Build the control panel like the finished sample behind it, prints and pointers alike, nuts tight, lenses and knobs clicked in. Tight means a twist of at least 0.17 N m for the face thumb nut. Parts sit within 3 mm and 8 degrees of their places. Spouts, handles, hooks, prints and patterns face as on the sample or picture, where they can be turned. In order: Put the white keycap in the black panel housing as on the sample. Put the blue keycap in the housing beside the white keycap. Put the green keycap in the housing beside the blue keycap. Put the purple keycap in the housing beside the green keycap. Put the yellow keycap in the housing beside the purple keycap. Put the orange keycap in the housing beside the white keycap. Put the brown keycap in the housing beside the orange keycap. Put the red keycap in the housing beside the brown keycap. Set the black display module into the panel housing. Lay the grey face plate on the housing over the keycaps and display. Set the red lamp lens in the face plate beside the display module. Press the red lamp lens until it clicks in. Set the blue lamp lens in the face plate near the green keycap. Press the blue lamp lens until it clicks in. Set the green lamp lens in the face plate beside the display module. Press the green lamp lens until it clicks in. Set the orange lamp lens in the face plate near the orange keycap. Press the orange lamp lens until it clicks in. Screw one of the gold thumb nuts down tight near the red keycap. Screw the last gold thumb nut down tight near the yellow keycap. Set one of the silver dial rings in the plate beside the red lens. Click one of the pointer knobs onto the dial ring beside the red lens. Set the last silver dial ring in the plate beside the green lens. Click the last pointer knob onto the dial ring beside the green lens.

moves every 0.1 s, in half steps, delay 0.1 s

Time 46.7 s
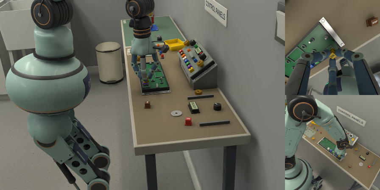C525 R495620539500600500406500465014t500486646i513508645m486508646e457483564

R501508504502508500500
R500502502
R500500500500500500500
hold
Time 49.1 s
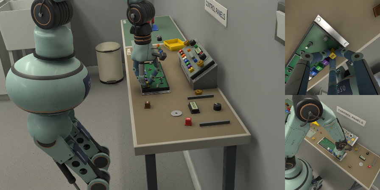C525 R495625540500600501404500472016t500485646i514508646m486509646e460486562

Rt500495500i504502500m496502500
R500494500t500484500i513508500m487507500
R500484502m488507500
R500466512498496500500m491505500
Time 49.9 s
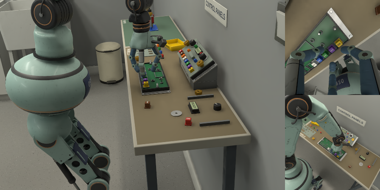C525 R494615552500600499410500457048t500468647i528516647m473516646e451479571

R498498626502448500500
R497500630502448500500
R496500632502446500500
R497500630502446500500
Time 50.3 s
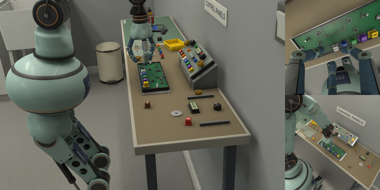C525 R493615579500600499434499425048t500468647i527516647m472516646e449478581

R497502630502446500500
R496502632502446500500
R496500634504444501500
R496500634504444501500
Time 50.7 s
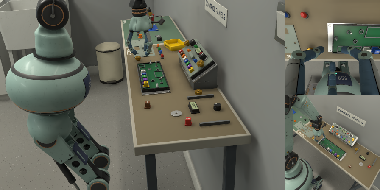C525 R493615607500600499469499405048t500468647i527516647m472516646e449478591

R496502634502446500500
R496502632502446500500
R496502632502446502500
R496502632502446502500
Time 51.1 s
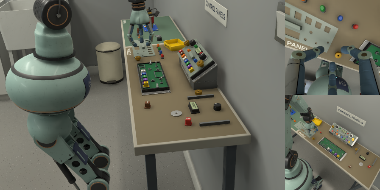C525 R491615635500600499510498400048t500468647i527516647m472516646e452482603

R497500630502446500500
R496500632502446500500
R496502632502446500500
R496502634502446500500
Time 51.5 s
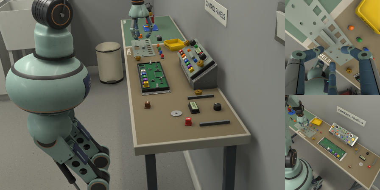C525 R490615664500600498549498413048t500468647i527516647m472516646e454489618

R497502630502446500500
R497504630502446500500
R497508628502448500500
R496518613502454500500
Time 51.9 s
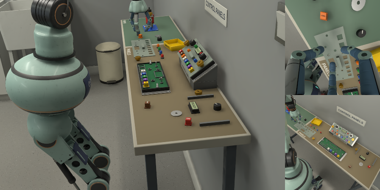C525 R490615692500600499579499438048t500468647i527516647m472516646e455499633

R498530595502460500500
R498530563502472500500
R500522533502486500500
R500510510
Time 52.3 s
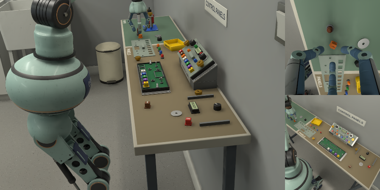C525 R489621706500600499590500457048t500468647i527516647m472516646e456509643

hold
hold
R502510502500484500500t500510500i491495500m508496501
R503522505500466500500t500513500i489493500m510494501
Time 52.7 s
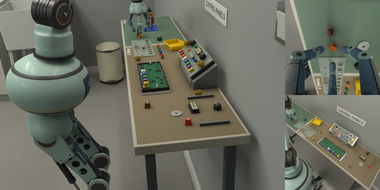C525 R489622707500600499592500461045t500470647i526515647m473515647e456510644

R505528507500460500500t500513500i489493500m510494500
R505526505500464500500t500506499i492495499m509495499
R502518502502478500500t500505498i494497497m506496497
R500512500t500505500i496498500m504497500
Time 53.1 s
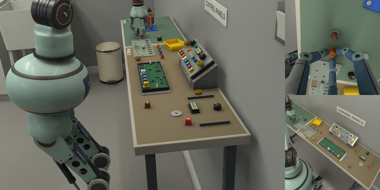C525 R490627708500600500599500485019t500482646i514508646m485509646e457514646

R500506500t500502499i498499499m502499499
Rt500504499i495497498m505497498
Rt500506496i490494494m510494494
Rt500507497m511494495
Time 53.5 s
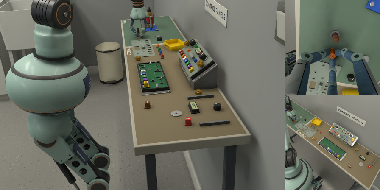C525 R490628708500600500599500485015t500485646i513507646m486508646e458514646

Rm510495495
Ri491496496
R500494500
R500488500
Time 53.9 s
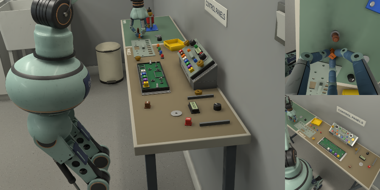C525 R490628708500600500599500485014t500485646i513507645m486508646e458514646

R500482500
R500478500
R500480500
R500484500
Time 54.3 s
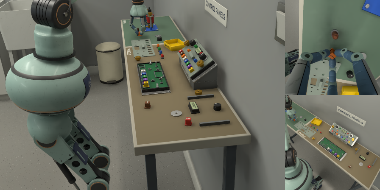C525 R490623708500600500599500485014t500485646i513507646m486508646e457512644

hold
hold
hold
R499490494
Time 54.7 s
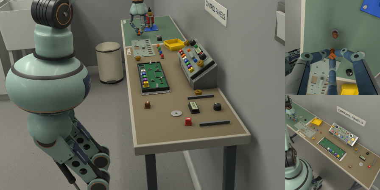C525 R490622708500600500599500485014t500485646i513507646m486508646e457511644

R499480484500504500500
R500474457500510500500
R502474427500518500500i490497495
R503482401500524500500
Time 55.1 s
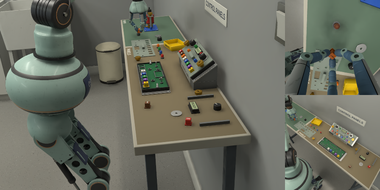C525 R490618699500600500597500478014t500485646i513507646m486508646e456503637

R503494382498528500500
R502500374498530500500
R502500374498530502500
R501500372500530502500
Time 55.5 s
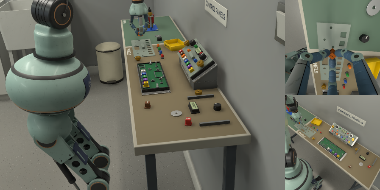C525 R490617673500600500590500457014t500485646i512508645m486508646e455492623

R500500374500530500500
R503498372498530500500
R502498376498530500500
R503500372498530500500
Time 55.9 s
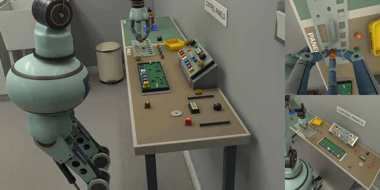C525 R491617645500600501578500438014t500485646i512508645m486508646e454484608

R502500374498530502500
R502500374498530502500
R503500372498530500500
R502500374498530500500i491497496m511496495
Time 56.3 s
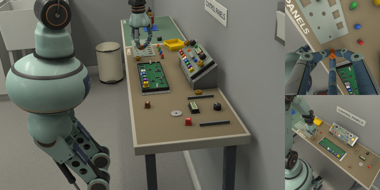C525 R491617617500600501562501422014t500485646i512508645m486508646e451480595

R503500372498530500500
R504500374498530500500
R506502379498530500500
R503512393498526502500
